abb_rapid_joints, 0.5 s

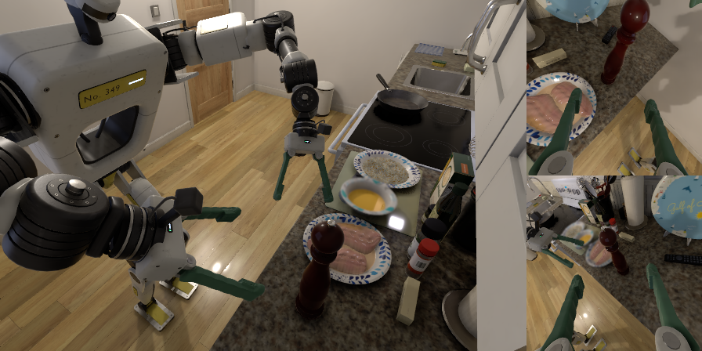R joints 142 51 -110 93 -36 22 105, 714 -226 328, 44 65 -62, 73 -66 -16, 124. L joints 131 32 -111 92 -29 10 111, 709 62 212, 36 -63 -69, -77 -61 16, 124. Torso joints 481. Camera 876 -450 703, -38 68 -63, 86 51 3
T_ROB_R: MoveAbsJ [141.7,50.8,-109.8,93.4,-35.8,22.3,105.5], vmax, fine, tool0;
T_ROB_R: g_MoveTo 124.0;
T_ROB_L: MoveAbsJ [130.9,32.2,-111.1,92.1,-29.4,10.0,111.1], vmax, fine, tool0;
T_ROB_L: g_MoveTo 124.0;
Set_torso [481.1];

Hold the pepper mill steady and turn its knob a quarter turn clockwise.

T_ROB_R: MoveAbsJ [127.4,50.6,-105.1,88.0,-15.6,25.8,91.0], vmax, fine, tool0;
T_ROB_L: MoveAbsJ [117.5,27.5,-111.1,78.1,-9.1,16.4,90.7], vmax, fine, tool0;
